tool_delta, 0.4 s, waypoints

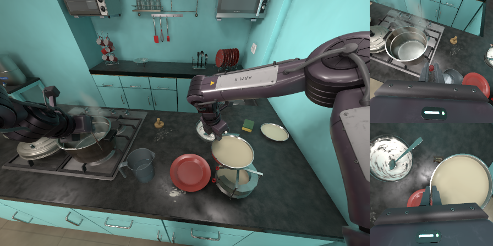R 151 462 424, 34 93 10, 54 -11 -83, 4. L -338 339 352, -12 73 67, 98 0 18, 11. Base. Head -5 41. Camera 1554, 0 66 75, 100 0 0

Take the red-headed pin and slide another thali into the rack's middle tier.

R500500499499500500496 L500499500500500500489 B496461627 E500500
